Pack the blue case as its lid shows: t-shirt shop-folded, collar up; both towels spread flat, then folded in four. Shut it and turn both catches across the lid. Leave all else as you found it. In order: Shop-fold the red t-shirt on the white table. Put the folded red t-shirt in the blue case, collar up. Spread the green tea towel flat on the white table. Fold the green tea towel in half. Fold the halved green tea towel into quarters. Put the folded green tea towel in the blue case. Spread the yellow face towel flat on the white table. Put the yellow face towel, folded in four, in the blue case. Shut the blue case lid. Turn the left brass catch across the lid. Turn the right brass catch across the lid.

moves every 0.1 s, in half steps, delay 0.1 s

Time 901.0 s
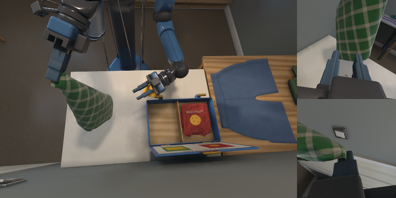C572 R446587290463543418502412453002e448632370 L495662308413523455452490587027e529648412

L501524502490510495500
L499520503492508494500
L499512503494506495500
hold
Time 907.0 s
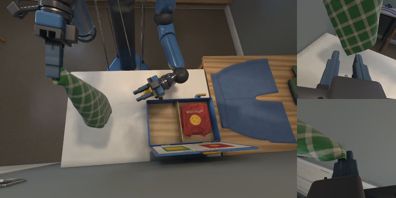C572 R447586292492543410518412456002e439635371 L495669308411524462460500592027e530648408

R504498505500476500500
R504496505500476500500
R504496507500474500500
R504496507500472500500
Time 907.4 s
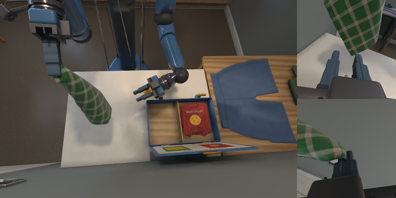C572 R448586293509543410526412460002e434636370 L495669308411524462460500592027e530648408

R504496507500472500500
R505496509499472498500
R505496509499472498500
R505496509500472500500
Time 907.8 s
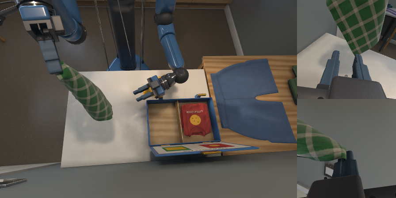C572 R449585294527543414533412467002e428636369 L495669308411524462460500592027e530648408

R505496509500472500500
R507496510500470500500
R507496510500470500500
R505496511500472500500
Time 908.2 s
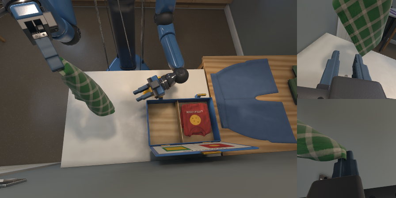C572 R450584296546543422540412475002e422635367 L495669308411524462460500592027e530648408

R505496511500472500500
R505496511500472500500
R507496510500472500500
R507496510500474500500
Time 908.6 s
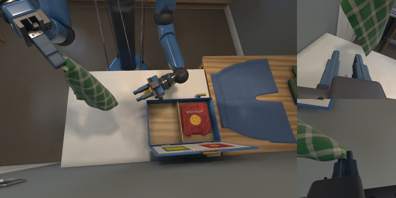C572 R452584298561543433544412484002e417634364 L495669308411524462460500592027e530648408

R505496511500474500500
R506494513500474500500
R505494511500476500500
R507496510500476500500
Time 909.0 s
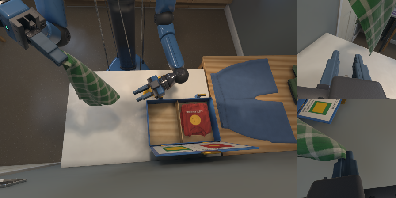C572 R453583301573543447547412493002e413632362 L495669308411524462460500592027e530648408

R507496510500476500500
R505496511500478500500
R505496511499480498500
R505498509497480499500
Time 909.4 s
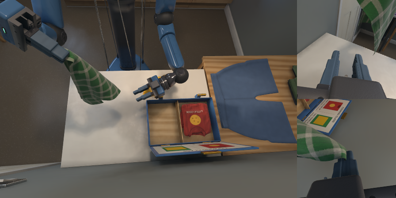C572 R454582303581543461547412501002e411630359 L495669308411524462460500592027e530648408

R505498509498482501500
R503496510500482500500
R505496509500484500500
R504496507500486500500
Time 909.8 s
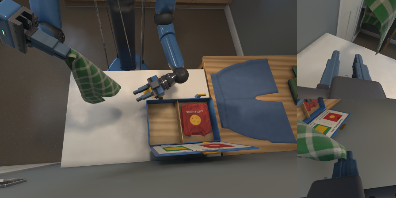C572 R455582305586542473546412508002e410628357 L495669308411524462460500592027e530648408

R504498507500486500500
R502498506500488500500
R502498506500490500500
R502498506500492500500
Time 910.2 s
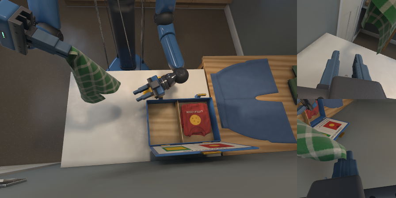C572 R456581306589542482545412513002e410626355 L495669308411524462460500592027e530648408

hold
R501498502500498500500
hold
hold
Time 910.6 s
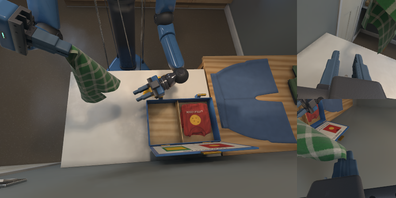C572 R456581307589542485544411514002e410626354 L495669308411524462460500592027e530648408

R500500500
L500498500500500500495
L492498500499502503500
L482498502498504507500
L473498502499506509500
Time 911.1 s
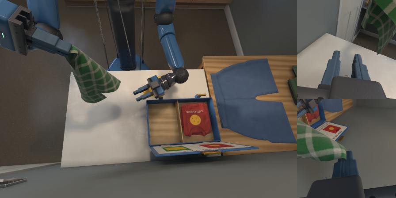C572 R457581307589542485544411515002e410626354 L494668308410523462461500592022e530648408

L467498502497508511500
L463496503495508512500
L459496504496510514500
L457494503494510514500
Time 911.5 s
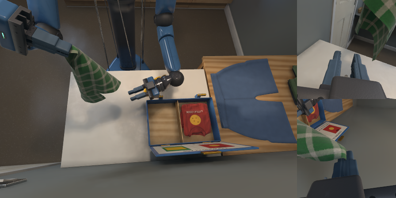C572 R457581307589542485544411514002e410626354 L487668309407515466466500594022e529647406

L457494503494510514500
L461496504496510514500
L465496502497508511500
L471496503497506509500
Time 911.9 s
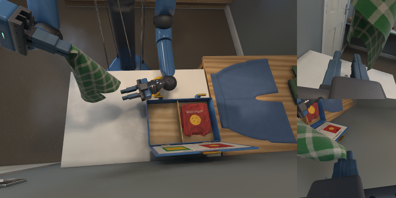C572 R456581307589542485544411514002e410626354 L478667309404504474474500596022e529647402

L480498502498504507500
L490498501
hold
hold
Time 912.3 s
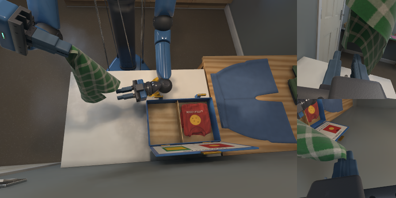C572 R456581307589542485544411514002e410626354 L474667310403498477477500597022e528646400

hold
L494498500500498500500
L487496498500496500500
L479494498499494498500
L476492497501490496500
